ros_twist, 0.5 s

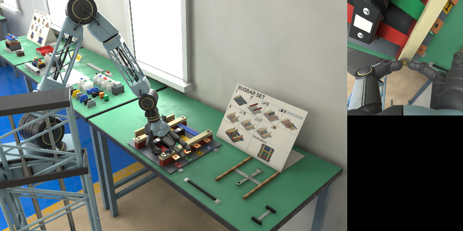R 100 -498 74, -14 -16 -98, -60 -78 21, 13, tips 0 -19 157, 30 121 161, 0 17 160, -30 121 160. Base. Camera -1273 -256 1066, 85 -18 -49, -23 -97 -4

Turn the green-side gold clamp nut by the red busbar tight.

twist: {linear: {x: 0.000, y: 0.001, z: -0.001}, angular: {x: 0.00, y: -0.02, z: 1.08}}
gripper: {position: 0.014}
thumb: {thumb_x: 0.000, thumb_y: 0.000, thumb_z: 0.000}
index: {index_x: 0.000, index_y: 0.002, index_z: -0.002}
middle: {middle_x: 0.000, middle_y: 0.000, middle_z: 0.000}
ring: {ring_x: 0.000, ring_y: 0.002, ring_z: -0.002}
cmd_vel: {linear: {x: 0.000, y: 0.000}, angular: {z: 0.000}}
